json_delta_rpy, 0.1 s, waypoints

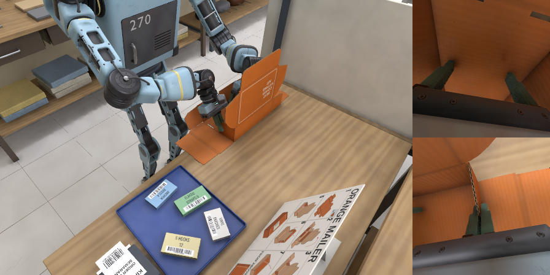R 475 -6 817, 51 0 -86, 0 -100 0, 2. L 452 142 797, 0 -27 -96, 100 -1 0, 99. Base. Camera 965 -615 1582, -47 50 -73, 72 69 0

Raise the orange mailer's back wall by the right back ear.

{"right": {"position": {"x": 0.5, "y": -12.3, "z": -6.9}, "rotation": {"roll": -0.1, "pitch": 1.1, "yaw": 1.0}, "grip": 0.00}, "left": {"position": {"x": -0.7, "y": -13.9, "z": -7.0}, "rotation": {"roll": -0.1, "pitch": -0.1, "yaw": 0.0}, "grip": 0.91}, "base": {"forward": 0.0, "left": 0.2, "turn_left": 0.0}}
